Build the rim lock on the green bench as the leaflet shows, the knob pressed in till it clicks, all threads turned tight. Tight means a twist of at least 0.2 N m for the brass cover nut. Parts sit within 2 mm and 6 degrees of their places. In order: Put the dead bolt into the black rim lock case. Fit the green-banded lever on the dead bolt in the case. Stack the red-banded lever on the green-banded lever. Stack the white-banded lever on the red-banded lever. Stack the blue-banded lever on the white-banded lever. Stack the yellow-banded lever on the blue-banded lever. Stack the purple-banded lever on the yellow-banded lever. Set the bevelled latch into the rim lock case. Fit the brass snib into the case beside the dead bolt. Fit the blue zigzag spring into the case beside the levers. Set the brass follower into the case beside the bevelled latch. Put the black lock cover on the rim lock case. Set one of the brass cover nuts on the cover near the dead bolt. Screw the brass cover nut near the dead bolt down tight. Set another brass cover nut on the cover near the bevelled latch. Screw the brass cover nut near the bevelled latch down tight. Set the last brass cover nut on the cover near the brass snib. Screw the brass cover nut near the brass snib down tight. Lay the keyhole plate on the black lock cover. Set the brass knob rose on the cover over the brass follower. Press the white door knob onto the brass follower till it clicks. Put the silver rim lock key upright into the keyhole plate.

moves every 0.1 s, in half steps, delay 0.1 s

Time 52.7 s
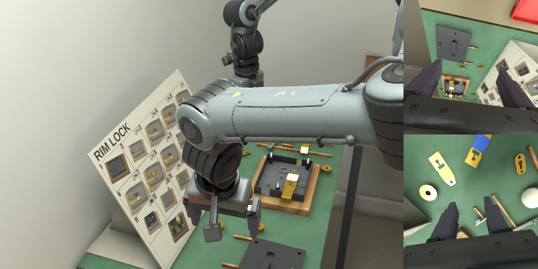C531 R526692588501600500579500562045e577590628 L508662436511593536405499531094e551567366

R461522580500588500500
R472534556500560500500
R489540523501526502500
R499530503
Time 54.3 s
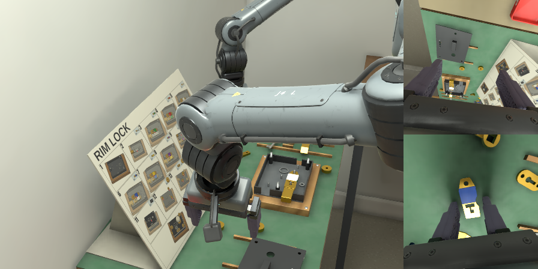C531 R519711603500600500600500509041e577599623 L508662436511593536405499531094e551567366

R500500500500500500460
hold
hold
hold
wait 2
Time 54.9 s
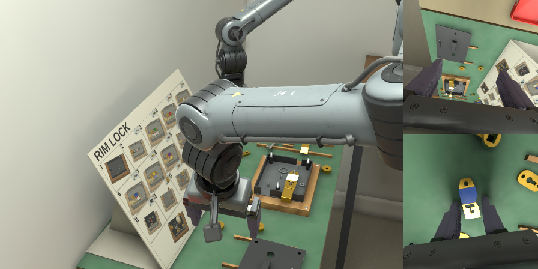C531 R519711603500600500600500509030e577599623 L508662436511593536405499531094e551567366

hold
hold
R500474500
R499446498
R504426492
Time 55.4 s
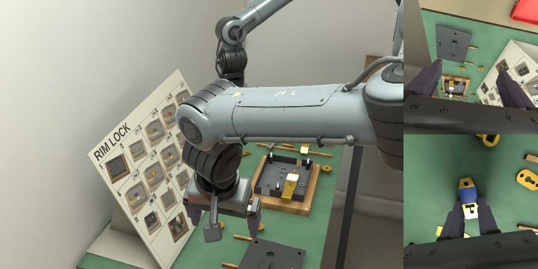C531 R519709603500600500600500509026e577598624 L508662436511593536405499531094e551567366

R511422475499504498500
R524440439499510498500e501478510
R535468408500514500500
R543488393500514500500
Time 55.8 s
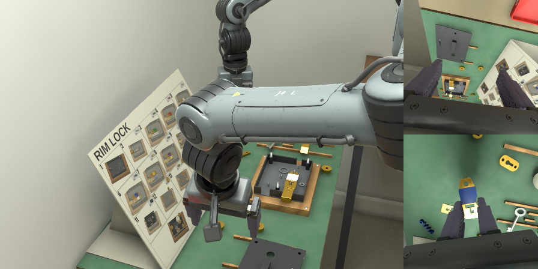C531 R522693597500600500600500505026e580592628 L508662436511592537405499531094e551567366

R545498388499516498500
R543500389500516500500e468518468
R543502389500516500500e456506464
R542500391500516500500e447500454
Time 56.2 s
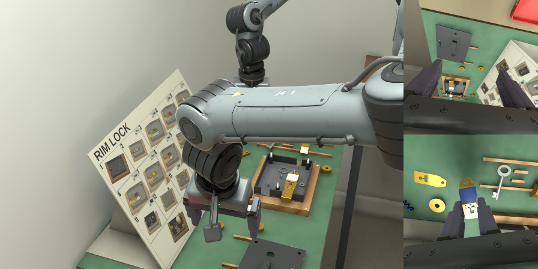C531 R532692572500600500600500494026e576596624 L508662436511593536405499531094e551567366

R544500391499516498500e437494445
R544500391499518498500e437496437
R544500391500518500500e437498424
R544500391500516500500e438498415
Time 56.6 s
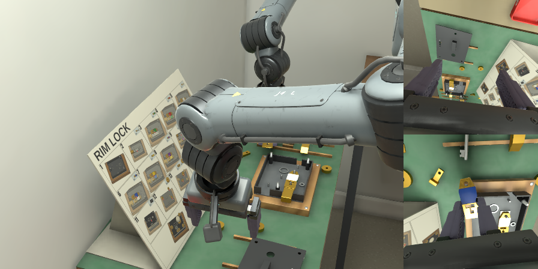C531 R541692548500600500598500481026e563595612 L508662436511593536405499531094e551567366

R541502396500516500500e444500409
R532512418500512500500e466514423
R522524444500508500500e487524447
R514532472
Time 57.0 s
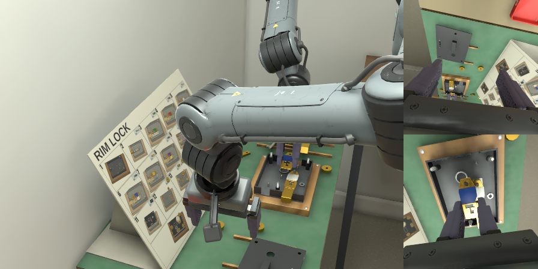C531 R550693526500600501595501470026e551596593 L508662436511593536405499531094e551567366

R504530492
R499520503
hold
R500500500
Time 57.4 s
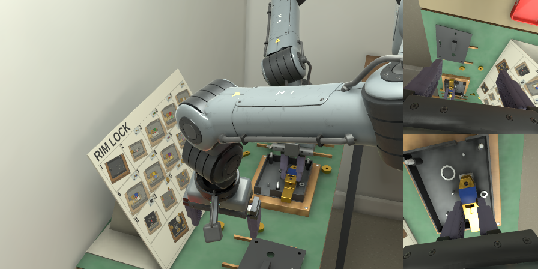C531 R552699522500600501595500468026e552601589 L508662436511593536405499531094e551567366

hold
R500500500
R500504500
R500506500
R500506500
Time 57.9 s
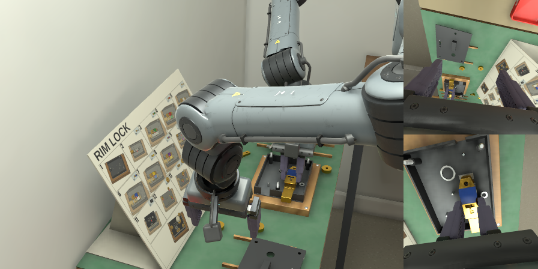C531 R552700522500600501595500469026e552601589 L508662436511593536405499531094e551567366

R500504500
R500504500
R499504498
R499506498
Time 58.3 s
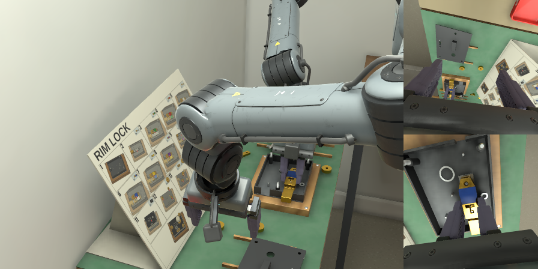C531 R552701522500600501595500469026e552602589 L508662436511593536405499531094e551567366

R500506500
R500506500
R500506500
hold
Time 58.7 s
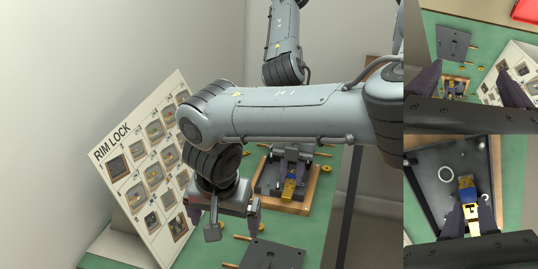C531 R552702522500600501595500468026e553602589 L508662436511593536405499531094e551567366

hold
R500500500500500500510
R500500500498500501505
hold
hold
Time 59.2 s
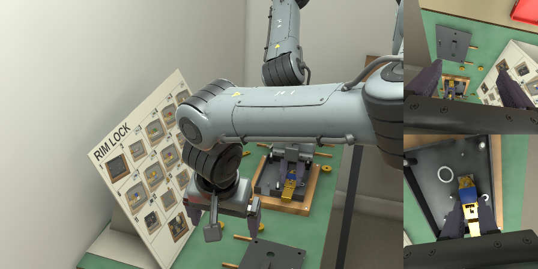C531 R552702522500600500595500469031e553602589 L508662436511593536405499531094e551567366

R499496498
R500476500
R496456506502498499514
R480452528502484499500
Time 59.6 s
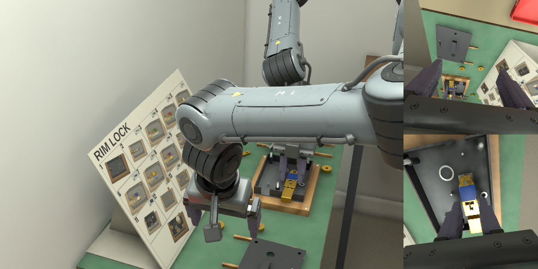C531 R552699522500600500595500469031e553602590 L508662436511593536405499531094e551567366

R465460554500466500500
R450478578500452500500e507448561
R439494590499446498500e512446561
R434500594499442498500
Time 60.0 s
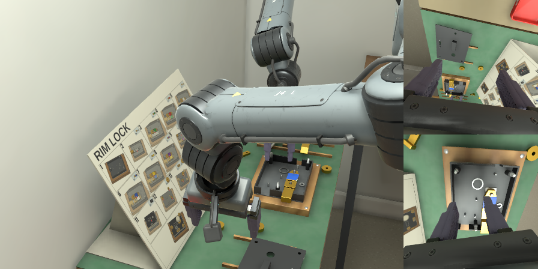C531 R543692535500600500600500497045e552592599 L508662436511592536405499531094e551567366

R437500595500440500500
R437500595500440500500
R437500595500440500500
R437500595500440500500
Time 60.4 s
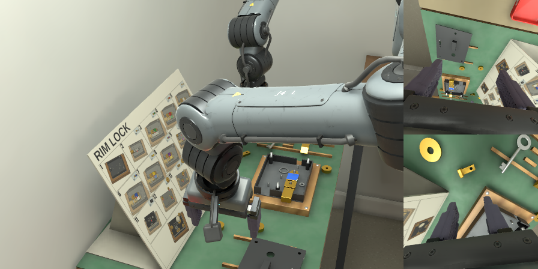C531 R528692557500600500591500541045e556582610 L508662436511592536405499531094e551567366

R437500595500440500500e505466515
R435500595500440500500
R435502591500442500500e507492508
R448516578501450502500e500512500
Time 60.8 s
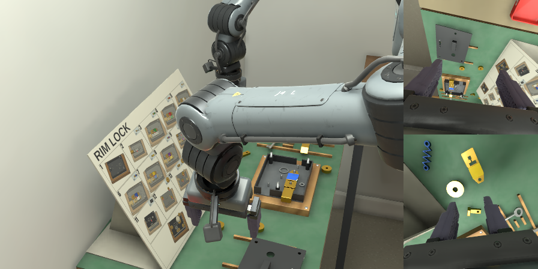C531 R514692578501600500564499577045e558575614 L508662436511593536405499531094e551567366

R463532559501462502500
R478538530500478500500
R492534509
R500522500
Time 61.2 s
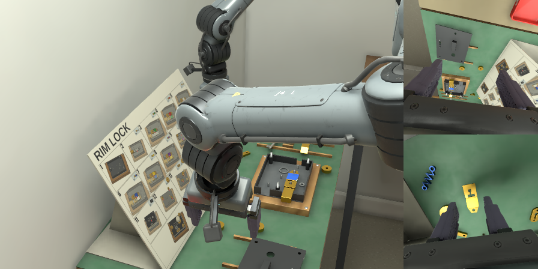C531 R507697588501600500544500590045e557579612 L508662436511593536405499531094e551567366

R502508499
hold
hold
R500516500500500500496
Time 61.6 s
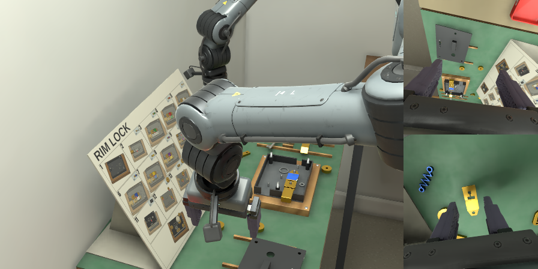C531 R507700589500600500544500590045e557580611 L508662436511593536405499531094e551567366

R500532500
R504536499
R501532497
R500530500
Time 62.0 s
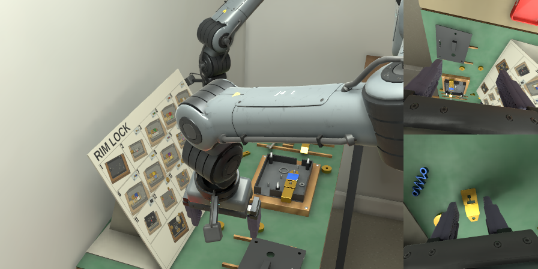C531 R507707588501600500544500590041e556584609 L508662436511593536405499531094e551567366

R498524501
R500512500
hold
R500500500501500502460
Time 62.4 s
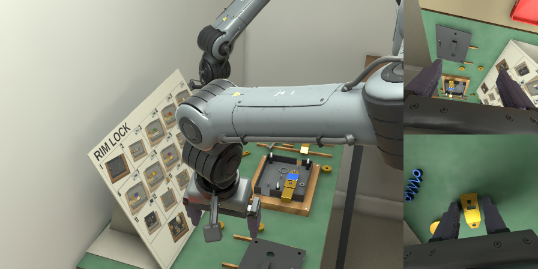C531 R507711588501600500544500590041e556588607 L508662436511593536405499531094e551567366

hold
hold
hold
hold
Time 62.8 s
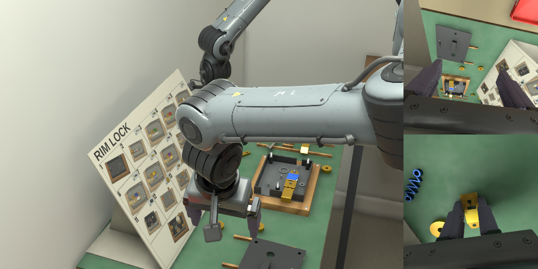C531 R507711588500600500544500590026e556588607 L508662436511593536405499531094e551567366

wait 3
R500474500
R499446498
R506424494
R522420478499500498500
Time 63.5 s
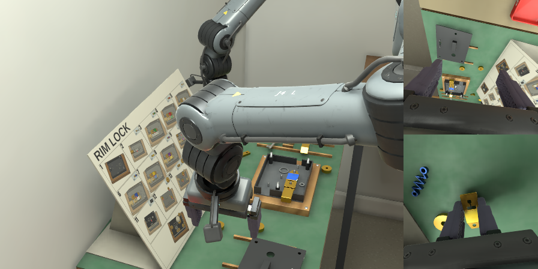C531 R507705588499600501544500590026e557584610 L508662436511593536405499531094e551567366

R544442449e513458525
R565470424e509478514
R577490409500496500500e501494502
R579498407498490501500
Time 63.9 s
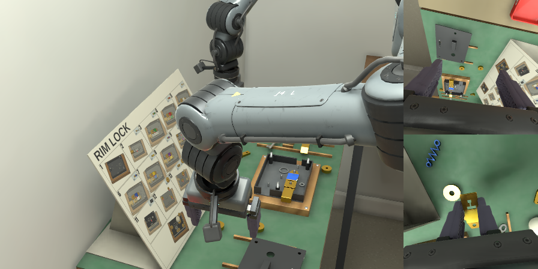C531 R516692578500600500544500590026e559575616 L508662436511592536405499531094e551567366

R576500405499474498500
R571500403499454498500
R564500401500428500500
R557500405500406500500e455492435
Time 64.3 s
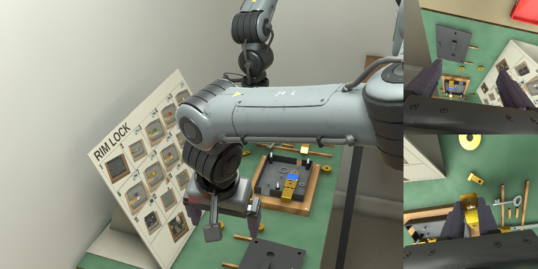C531 R533691557500600500524500597026e556577611 L508662436511593536405499531094e551567366

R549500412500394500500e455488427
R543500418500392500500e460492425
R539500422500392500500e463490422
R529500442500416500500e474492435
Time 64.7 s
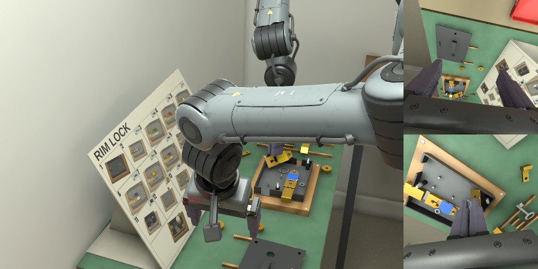C531 R544692537499600500449500586000e546576595 L508662436511593536405499531094e551567366

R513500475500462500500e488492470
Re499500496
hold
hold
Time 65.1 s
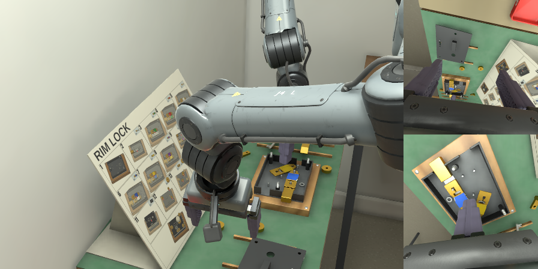C531 R548692529499600500420499560000e543574586 L508662436511593536405499531094e551567366

R501502502500524500500
R501504504500550500500
R501506508500578500500
R501506508500598500500
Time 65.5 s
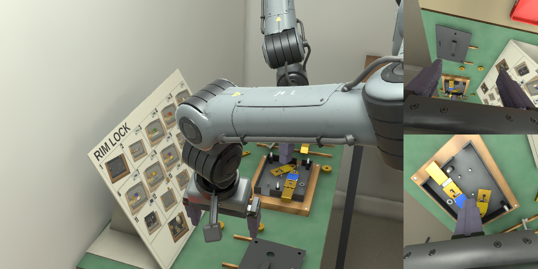C531 R549692529499600500433500574000e544577588 L508662436511593536405499531094e551567366

R501508510500604500500e517534526
R501508510500606500500e518534523
R501508508500608500500e519532525
R501508508498608501500e521532525
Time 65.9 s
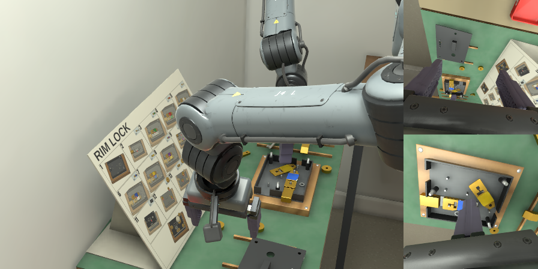C531 R549694532499600500505500600000e548584594 L508662436511593536405499531094e551567366

R501508510500608500500
R501508510500608500500
R501508508500606500500
R501508508500606500500e523530518
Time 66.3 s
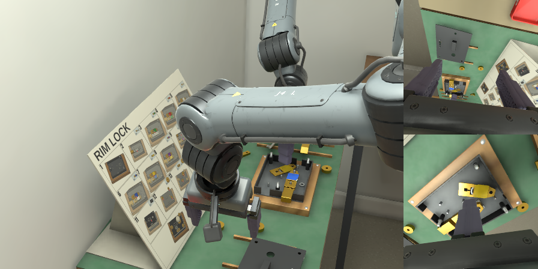C531 R549695534499600500577500563000e553592599 L508662436511593536405499531094e551567366

R501508508500606500500e522528516
R503508508500606500500e522528516
R501508510500608500500e524528515
R501508510500606500500e523526513
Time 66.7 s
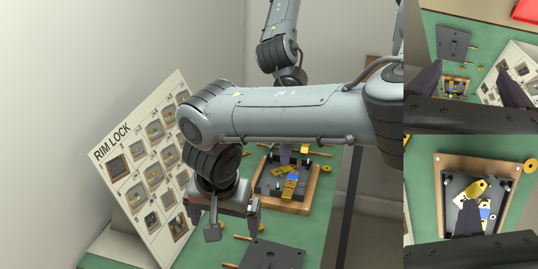C531 R549697536500600500599500487000e558599603 L508662436511593536405499531094e551567366

R501508508500600500500e523524511
R500508506500590500500e520522510
R500514506500564500500
R501520504500538500500
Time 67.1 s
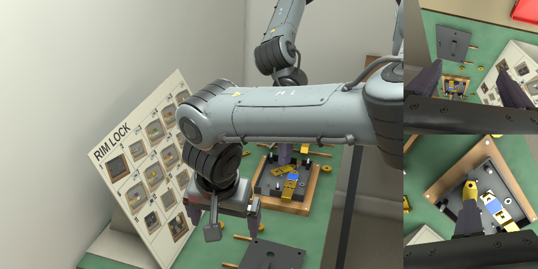C531 R549699537500600500562500422000e563604605 L508662436511593536405499531094e551567366

R502522499500518500500
R500522500
R500514500500502500500
R498504501500506500500
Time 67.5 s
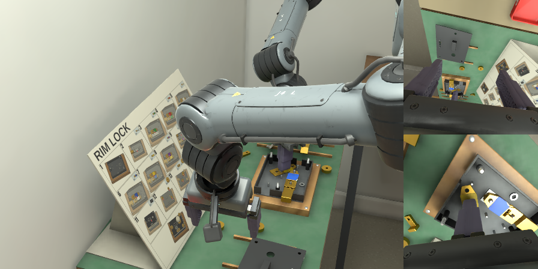C531 R550704538500600500547500412000e565608605 L508662436511593536405499531094e551567366

R498502501500508500500
R498502501500510500500
R498502501500510500500
R498502501500510500500
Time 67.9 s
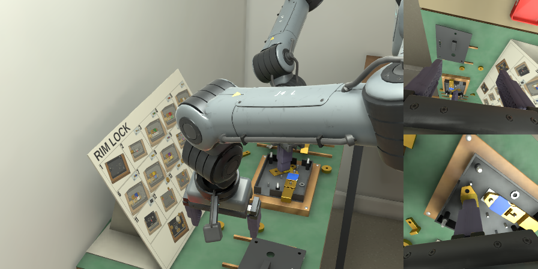C531 R549704538500600500542500409000e565608605 L508662436511593536405499531094e551567366

R499502503500510500500
R499502503500510500500
R499502503500510500500
R498502501500510500500
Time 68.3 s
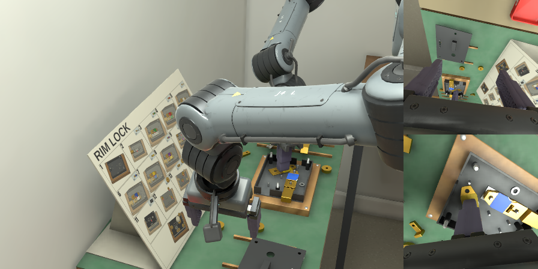C531 R549704538500600500534500406000e566609605 L508662436511593536405499531094e551567366

R500502500500508500500
R500502500500508500500
R500502500500510500500
R498502501500510500500
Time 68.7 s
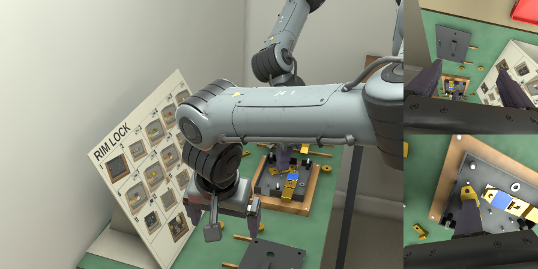C531 R549704538500600500528500404000e567609605 L508662436511593536405499531094e551567366

R498502501500510500500
R498502501500510500500
R499502503500508500500
R499502503500510500500
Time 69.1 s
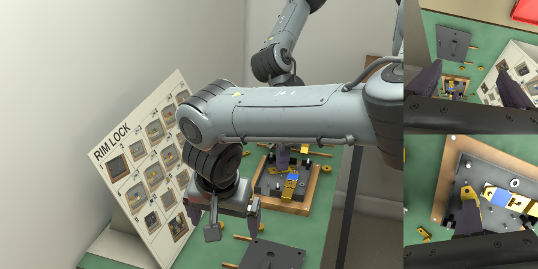C531 R548704538500600500520500402000e567610605 L508662436511593536405499531094e551567366

R498502501500510500500
R498502501500508500500
hold
R498498501
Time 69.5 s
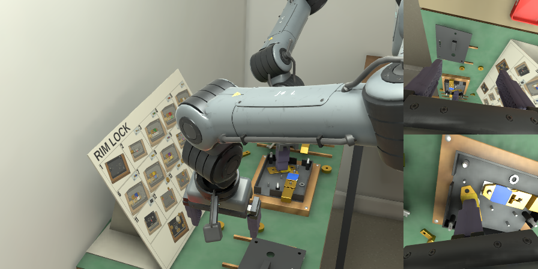C531 R548704539500600500513500401000e567610605 L508662436511593536405499531094e551567366

R496480499e488484502
R491458499500498500540e475464502
R484452497500498500540e468454500
R482462496500498500540e467456496
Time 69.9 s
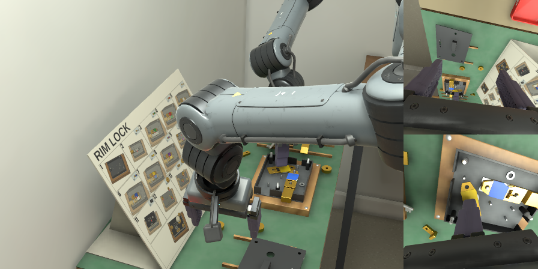C531 R547699539500600500513500401000e565607606 L508662436511593536405499531094e551567366

R489480497500498500540e480472496
R496494499500498500530
R502500499
hold
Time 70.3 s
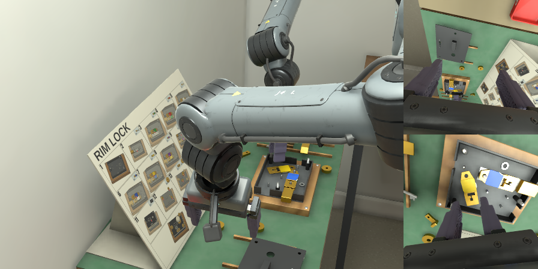C531 R544694538500600500515500401041e560600605 L508662436511593536405499531094e551567366

hold
hold
R497508499500504500493
R497518497500506500500
